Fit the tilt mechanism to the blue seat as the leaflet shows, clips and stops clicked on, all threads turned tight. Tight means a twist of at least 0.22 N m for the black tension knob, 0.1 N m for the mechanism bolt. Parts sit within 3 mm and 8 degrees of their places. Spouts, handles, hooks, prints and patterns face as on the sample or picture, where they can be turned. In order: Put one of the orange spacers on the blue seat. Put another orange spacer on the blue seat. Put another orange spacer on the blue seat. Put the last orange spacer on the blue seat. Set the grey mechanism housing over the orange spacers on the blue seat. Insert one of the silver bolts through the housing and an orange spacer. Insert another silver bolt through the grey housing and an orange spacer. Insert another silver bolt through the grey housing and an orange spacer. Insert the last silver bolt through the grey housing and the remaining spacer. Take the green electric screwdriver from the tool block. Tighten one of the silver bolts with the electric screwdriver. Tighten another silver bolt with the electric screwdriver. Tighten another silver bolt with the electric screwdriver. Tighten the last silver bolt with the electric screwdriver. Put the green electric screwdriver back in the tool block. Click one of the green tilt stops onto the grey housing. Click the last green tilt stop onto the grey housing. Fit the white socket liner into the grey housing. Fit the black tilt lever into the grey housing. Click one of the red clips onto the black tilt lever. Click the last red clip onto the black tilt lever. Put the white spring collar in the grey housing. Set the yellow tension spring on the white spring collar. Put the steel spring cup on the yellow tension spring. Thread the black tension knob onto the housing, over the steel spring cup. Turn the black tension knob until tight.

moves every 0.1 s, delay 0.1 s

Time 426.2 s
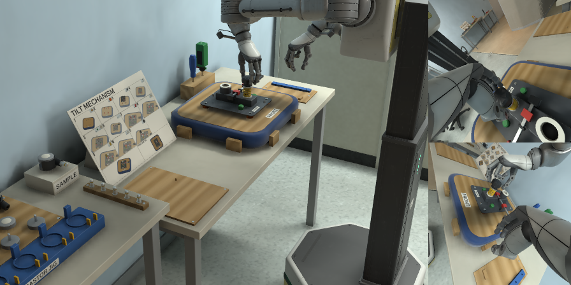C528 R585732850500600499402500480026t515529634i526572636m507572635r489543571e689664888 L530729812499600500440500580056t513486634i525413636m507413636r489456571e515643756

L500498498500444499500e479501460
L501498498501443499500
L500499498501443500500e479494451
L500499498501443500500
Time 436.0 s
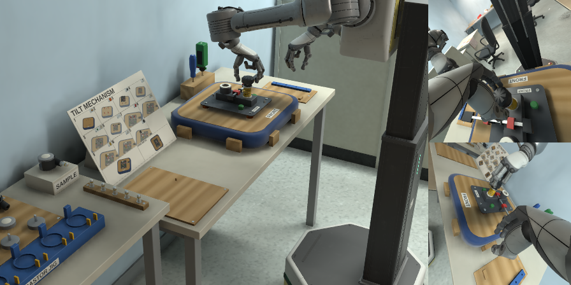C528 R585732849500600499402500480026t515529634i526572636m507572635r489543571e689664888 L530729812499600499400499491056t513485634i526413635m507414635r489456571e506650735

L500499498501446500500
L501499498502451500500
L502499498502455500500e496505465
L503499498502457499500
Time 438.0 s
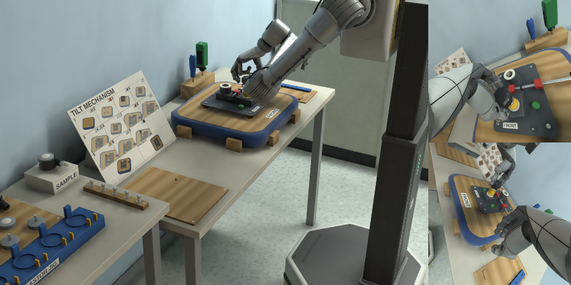C528 R584732849500600500402500480026t515529634i526572636m507572635r489543571e689664888 L530729812500600500600500491055t513485634i526413635m507414635r489456571e538702726

Li500505500m500505500
Lt501496500i500505500m500505500
Lt501496500i500505500m500505500
Lt500501500i500505500m500502500
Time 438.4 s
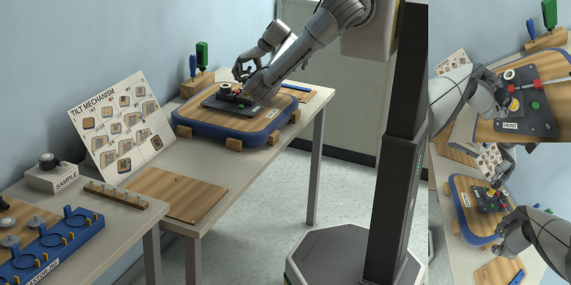C528 R585732849500600499402500480026t515529634i526572636m507572635r489543571e689664888 L530729812500600500600500490045t513481634i526420635m506420636r489456571e538702726

Lt501490498i499505499m500505498
Lt503468492i498514497m500515495r500500497
Lt506451481i497523493m499523491
Lt506448477i497526491m499525489r500500497
L500499499500515500500t507448477i497528491m499527489r500500497e485492488
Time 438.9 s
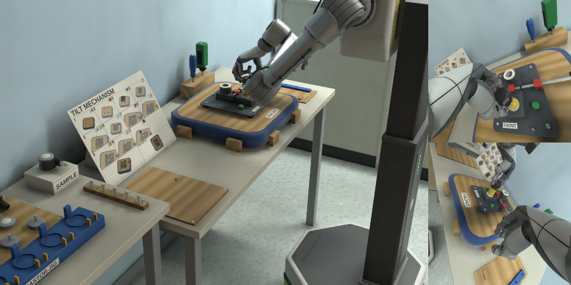C528 R585732849500600499402500480026t515529634i526572636m507572635r489543571e689664888 L530729812500600500600500491039t514478634i526422635m506422635r489456568e538702726

L499499499500537500500t506448477m500527489r500500497
L499499499500551500500t506449476r500499497e459472457
L500499498500556499500t506448476r500499497
L500499499500557499500t506448476m500526489r500499497e459459460
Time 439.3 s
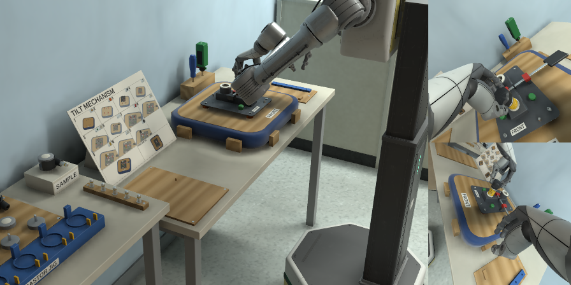C528 R585732849500600500402500480026t515529634i526572636m507572635r489543571e689664888 L530729812500600499573499432039t514478634i526423635m506423635r489455564e523691711

L501499499501557499500t506448476r500499497
L501499498501557499500t506448476
L501500498500557499500t506448476r500499498e464435495
L501499498500553499500t506448476
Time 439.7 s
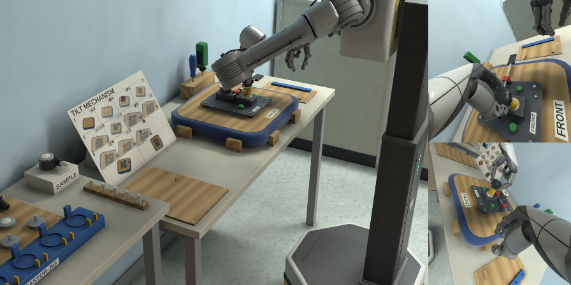C528 R584732849500600500402500480026t515529634i526572636m507572635r489543571e689664888 L530729812499600499509499400039t514477634i526423635m506423635r489454561e511677702

L501499498500548499500t506448476
L500499498500543499500t506448476e483439533
L499499497500541499500t506448476
L500499498500541499500t506448476e501488530
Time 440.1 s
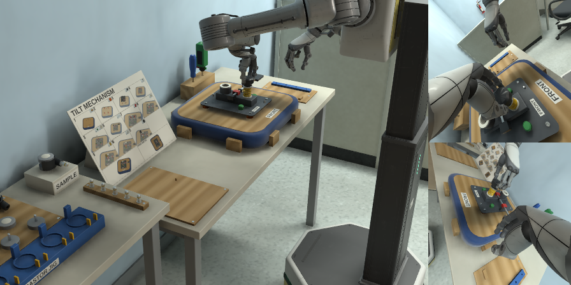C528 R585732850500600499402500480026t515529634i526572636m507572635r489543571e689664888 L530729812499600500443499418039t514477634i527422635m506423635r489454560e500649711

L500499498499543500500t506449476i496529490
L500499497499549500500t506449476
L501499498499555500500t506449476
L501499497499557500500t506449476
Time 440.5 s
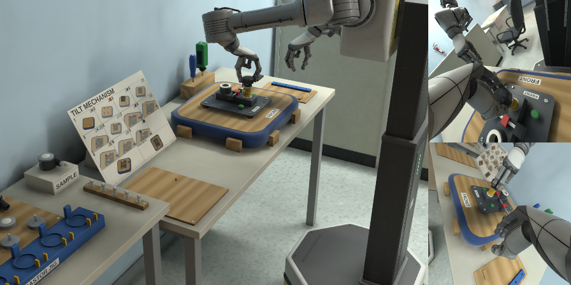C528 R585732849500600500402500480026t515529634i526572636m507572635r489543571e689664888 L530729812500600501404500471039t514477634i527422635m506422635r489454560e502648724

L500499497499556500500t506449476e521501555
L500499497499556501500t506449476
L500499497500556501500t506449476e523495547
L500498497500556501500t506449476
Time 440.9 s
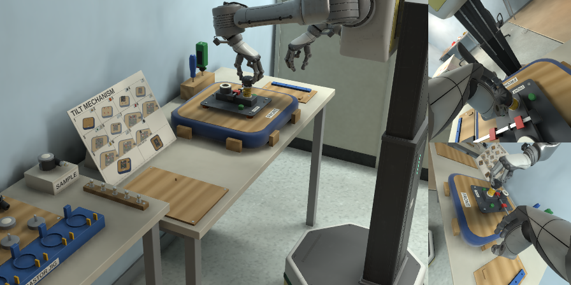C528 R585732850500600499402500480026t515529634i526572636m507572635r489543571e689664888 L530729812500600501415500552039t514477634i527423635m506423635r489454560e510649745

L500499497500556501500t506449476
L499499498500556501500t506448476e516492526
L499498498500549501500t506448476
L499498498500529501500t506448476
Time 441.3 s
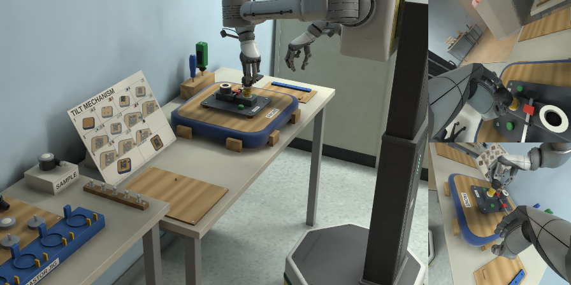C528 R585732849500600500402500480026t515529634i526572636m507572635r489543571e689664888 L530729812501600500480500598039t514477634i527423635m506423635r489454560e517646758

Lt506448476
Lt506448476
Lt506448476
Lt503464488i496518495m500518494
Lt500491499i499504499m500504499
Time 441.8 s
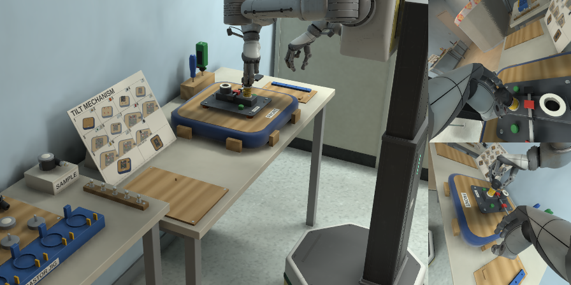C528 R585732849500600499402500480026t515529634i526572636m507572635r489543571e689664888 L530729812501600500496500600039t514478634i527423635m506423635r489454560e518645760

Lt500501500i501500500m500499500
Li501499500
hold
Lt500499500i500499500m500499500
Lt500502499i500496500m500497500
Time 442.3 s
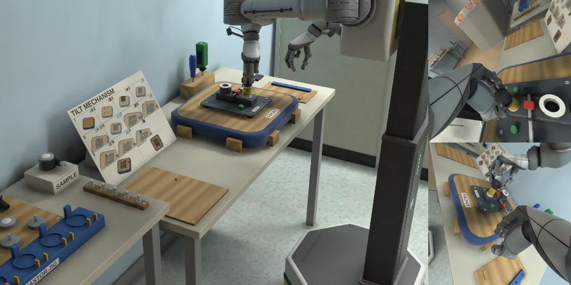C528 R585732849500600500402500480026t515529634i526572636m507572635r489543571e689664888 L530729812500600500496500600044t513481634i528421635m506420636r489454560e518645760

Lt499506499i499493500m500493499r500502504
Lt499507499i499491500m500491499r500501506
Lt499504500i499494500m500494500r500501506
Lt500500501i499498500m501499500r500501506
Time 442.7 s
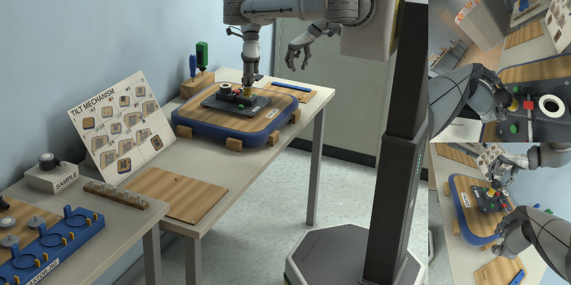C528 R585732849500600500402500480026t515529634i526572636m507572635r489543571e689664888 L530729812500600500496500600056t513486633i527414635m506413635r489455564e518645760

Li499501500r500501505
Lm500502500
L501500498t500499500
L501500498500493500500r500500501
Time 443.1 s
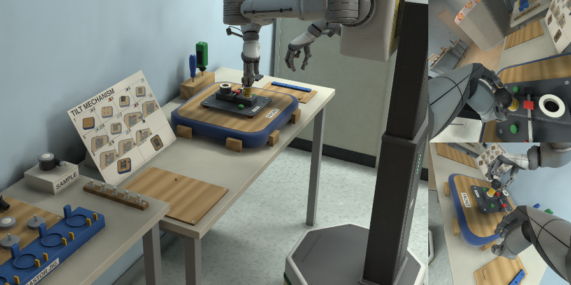C528 R585732849500600499402500480026t515529634i526572636m507572635r489543571e689664888 L530729812500600500496500600057t513486634i526413636m507412635r489456570e518645760

L500500498500473500500
L500499499500454500500e495508491
L500500498500445500500
L499499498500443500500e484506472
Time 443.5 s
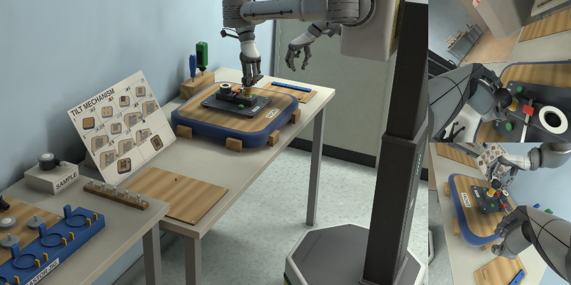C528 R585732849500600499402500480026t515529634i526572636m507572635r489543571e689664888 L530729812500600500461500592056t513485634i526413636m507413635r489456571e517647758

L500499498501443500500
L500499498501443500500e479505458
L501499498501443499500
L500499498501443499500e481502450
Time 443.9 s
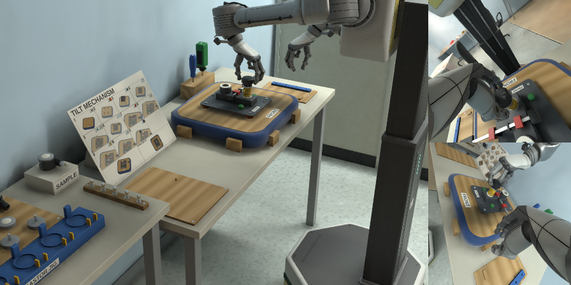C528 R585732849500600499402500480026t515529634i526572636m507572635r489543571e689664888 L530729812499600499403499523056t513485634i526413636m507413635r489456571e507649738

L500499498501443499500
L500499498501444500500e485491452
L500499498502450500500
L501499498502455500500e493495466
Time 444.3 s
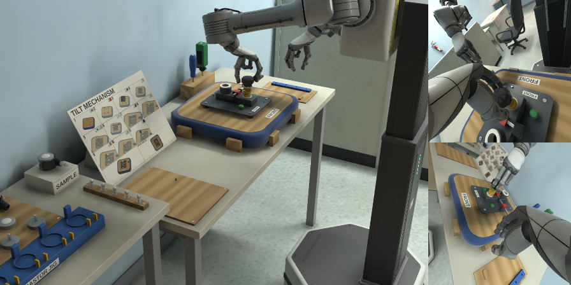C528 R585732849500600499402500480026t515529634i526572636m507572635r489543571e689664888 L529730812499600498412498452056t513485634i526413636m507413635r489456571e502647723

L502499498502457499500e499513467
L503499498502458499500
L503499498502458500500
L502499498502453501500
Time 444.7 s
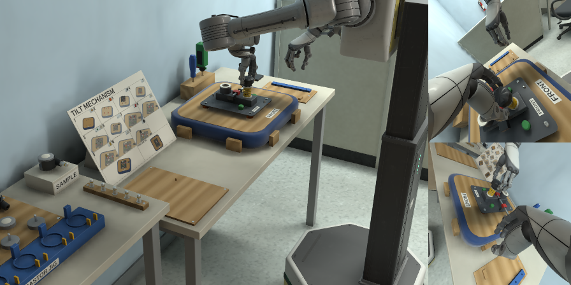C528 R585732850500600499402500480026t515529634i526572636m507572635r489543571e689664888 L529729812500600498458498409056t513485634i526413636m507413635r489456571e501651709

L501499499502447501500
L501499500501443501500
L501499500501442501500
L501499500501443502500
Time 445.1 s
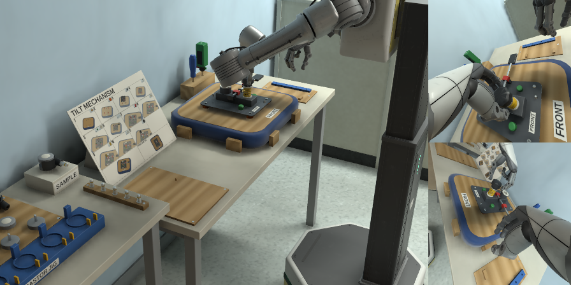C528 R585732849500600500402500480026t515529634i526572636m507572635r489543571e689664888 L530729812501600499531499405056t513485634i526413636m506413635r489456571e512678703

L501500499500443502500e539541540
L501499499500443501500
L501498499500446501500
L502499498499464502500e528515534
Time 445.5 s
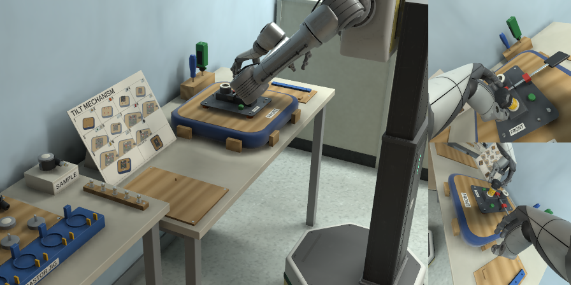C528 R585732849500600500402500480026t515529634i526572636m507572635r489543571e689664888 L529729812502600501595499469056t513485634i526413636m506413635r489456571e534699722

hold
L500499498499497501500
hold
Lt500499500i500501500m500501500
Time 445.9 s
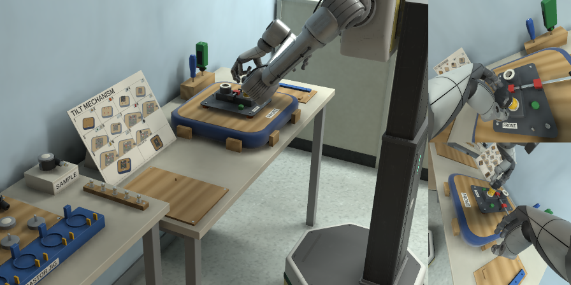C528 R585732849500600499402500480026t515529634i526572636m507572635r489543571e689664888 L530729812500600500600500491056t513485634i526413636m507413635r489456571e536700725

Lt501495500i500505500m500505500
hold
L501499499t501495500i500505500m500505500
Lt501496500i500505500m500505500
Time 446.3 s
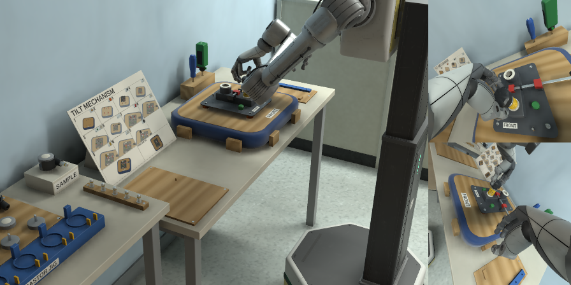C528 R585732849500600499402500480026t515529634i526572636m507572635r489543571e689664888 L530729812500600500600500491049t513482634i526417636m506417635r489456571e536700726

Lt500501500i500505500m500505500
Li500501500m500505500
Lt501482496i499508498m500507497r500500499
Lt504461488i498518495m500516493r500500497
Lt507447477i497527491m499525489
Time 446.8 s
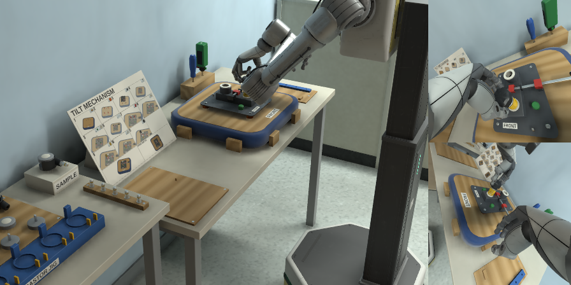C528 R585732849500600499402500480026t515529634i526572636m507572635r489543571e689664888 L530729812500600500600500491042t514480634i526421635m507422635r489456571e536700726

L500499499500502500500t506449478r500500497
L500499499500520500500t506449477i497528491m499526489r500500497
L500499499500540500500t506449477r500500497e467480466
L500499499500551500500t506449477r500499497
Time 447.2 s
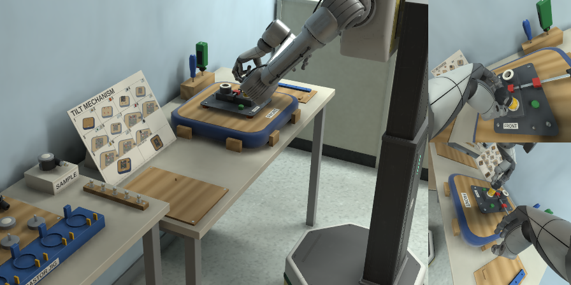C528 R585732849500600499402500480026t515529634i526572636m507572635r489543571e689664888 L530729812500600499598500479039t514478634i526422635m505423635r489456567e534699723

L500499499500553499500t506449477r500499497
L500499499500554499500t506449477r500499497e463461463
L500499499501554499500t506449477r500499497
L501499498501554499500t506449477
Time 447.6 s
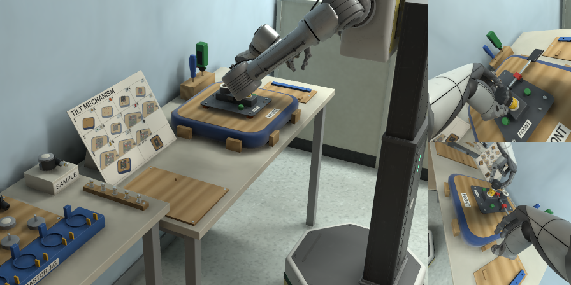C528 R585732849500600500402500480026t515529634i526572636m507572635r489543571e689664888 L530729812499600499556500417039t514477634i526422635m506423635r489455563e518686707

L501499498500553499500t506449477r500499498e466439496
L501500498500551499500t506449477
L501500498500548499500t506449477
L500499498500545499500t505449477e482432535
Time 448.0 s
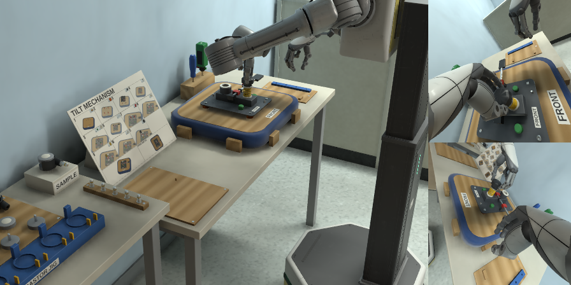C528 R584732849500600500402500480026t515529634i526572636m507572635r489543571e689664888 L530730812499600500482499402039t514477634i526422635m505423635r489454560e504662704

L499499498499541499500t505449477e492453537
L499499498499539500500t505449477e501487530
L500499498499544500500t505450477
L500499498499551500500t505449477
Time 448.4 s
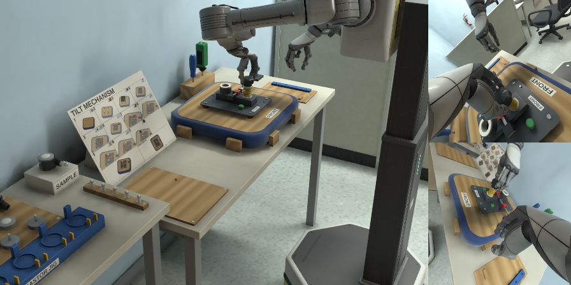C528 R585732850500600499402500480026t515529634i526572636m507572635r489543571e689664888 L530729812499600500428499430038t514477634i526422635m505423635r489454560e500643717

L500499498500554500500t505450477
L501499498499554500500t505450477e518508550
L501499498499553500500t505450477
L500499497499553501500t505450477e522499552
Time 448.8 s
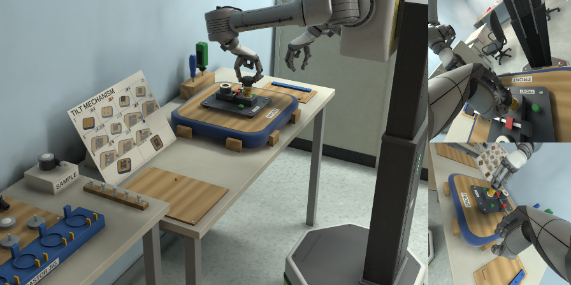C528 R585732849500600500402500480026t515529634i526572636m507572635r489543571e689664888 L530729812500600501400500499038t514477634i526422635m505423635r489454560e505649734

L500499497500554501500t505450477
L500498497499551501500t505450477e521494539
L500498498499534501500t505450477
Lt504449477m501525489
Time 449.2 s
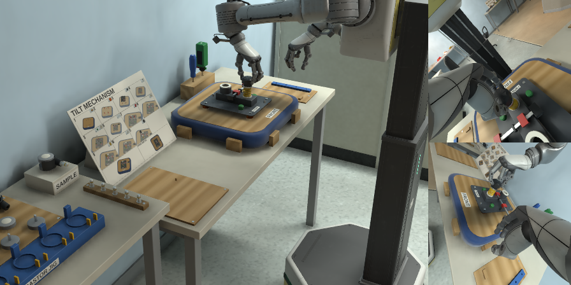C528 R585732850500600499402500480026t515529634i526572636m507572635r489543571e689664888 L530730812501600500427500569038t514477634i526422635m505423635r489454560e513647752

L500498497500503501500t504450477
Lt504450477
Lt502458484i497522493m500521492
Lt500483496i499509498m500508497
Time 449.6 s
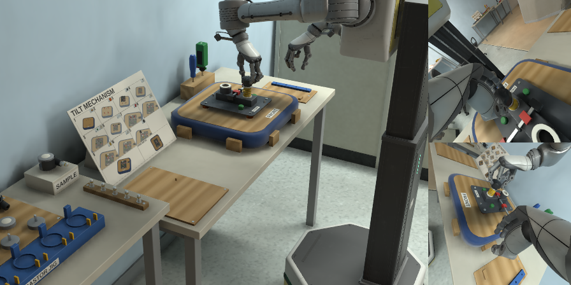C528 R585732849500600499402500480026t515529634i526572636m507572635r489543571e689664888 L530730812500600500435500576038t514477634i526422635m506423635r489454560e515647755

Lt500501500i501500500m500501500
Li501500500m501500500
Li500499500m501499500
Lt500499500
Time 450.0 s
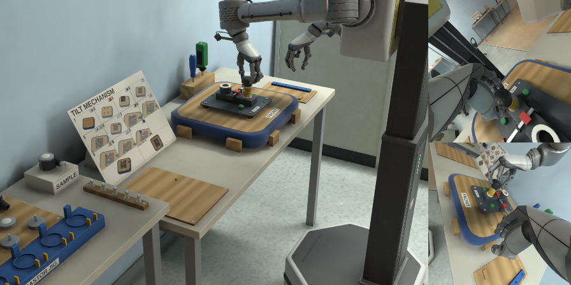C528 R585732849500600500402500480026t515529634i526572636m507572635r489543571e689664888 L530729812500600500436500577043t513481634i526421635m506422635r489454560e515647754

Lt500501500i500497500m500498500
Lt499504499i500494500m500494499r500501503
Lt499508499i500491500m500489499r500502506
Lt499507500i500491500m501490500r500503507
Lt499503500m501496500r500502507
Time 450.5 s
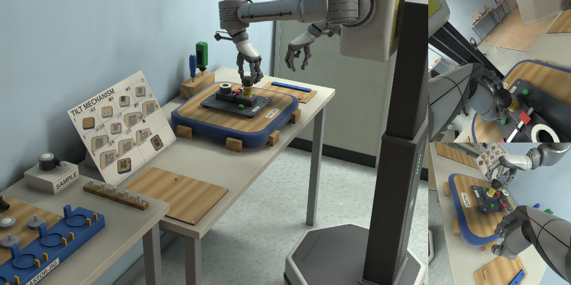C528 R585732849500600500402500480026t515529634i526572636m507572635r489543571e689664888 L530729812500600500436500577058t513486633i526413635m506412635r489455565e515647755

Li500499500
Li500501500m500502500r500500503
L500495499i500502500
L500490499
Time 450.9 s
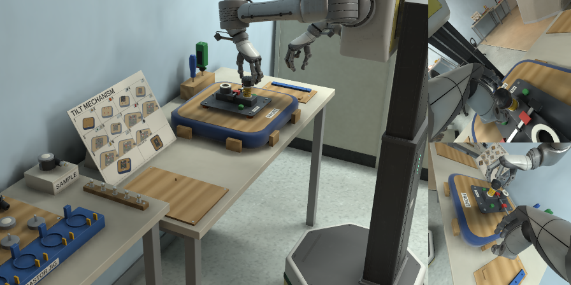C528 R585732849500600499402500480026t515529634i526572636m507572635r489543571e689664888 L530729812500600500436500577062t512488633i526410635m507411635r489457570e515647755

L501484498t500499500
L501480498
L500481498
L500483498500498500500
